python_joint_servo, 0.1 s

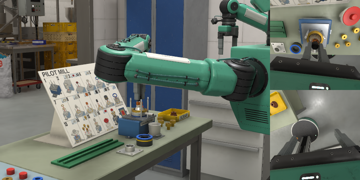R joints 123 60 -86 118 122 -110 64, 417 -284 304, 0 0 -100, 0 -100 0, 110. L joints 106 58 -92 120 103 -96 63, 479 262 152, 0 0 -100, 1 -100 0, 19. Torso joints 577. Camera -548 1366 440, 68 -71 -17, -72 -69 0
right.servo_j([2.149, 1.051, -1.497, 2.065, 2.122, -1.919, 1.125])
right.gripper.move(0.110)
left.servo_j([1.852, 1.016, -1.607, 2.096, 1.801, -1.670, 1.097])
left.gripper.move(0.019)
torso.move(0.577)

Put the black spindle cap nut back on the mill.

right.servo_j([2.149, 1.050, -1.497, 2.064, 2.122, -1.920, 1.124])
left.servo_j([1.808, 1.014, -1.563, 2.094, 1.786, -1.689, 0.595])
left.gripper.move(0.000)
